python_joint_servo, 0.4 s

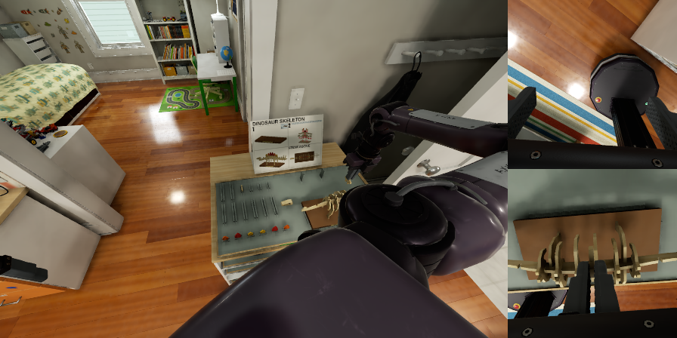R joints 71 116 -92 91 -70 8 96, 198 -650 1041, 1 0 -100, -49 -87 0, 4. L joints 146 53 -135 117 -80 29 144, 420 275 1220, 0 0 -100, 0 -100 0, 110. Torso joints 879. Base. Head -40 48. Camera 114 -52 1588, 51 -43 -75, -64 -77 0
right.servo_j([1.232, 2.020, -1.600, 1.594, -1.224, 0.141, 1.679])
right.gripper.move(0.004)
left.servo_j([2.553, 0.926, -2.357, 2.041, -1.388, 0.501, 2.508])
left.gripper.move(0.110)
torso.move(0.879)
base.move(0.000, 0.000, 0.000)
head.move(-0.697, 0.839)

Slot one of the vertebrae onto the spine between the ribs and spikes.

right.servo_j([1.160, 2.063, -1.683, 1.398, -1.125, 0.264, 1.476])
right.gripper.move(0.000)
left.servo_j([2.550, 0.925, -2.357, 2.040, -1.387, 0.500, 2.509])
head.move(-0.696, 0.839)
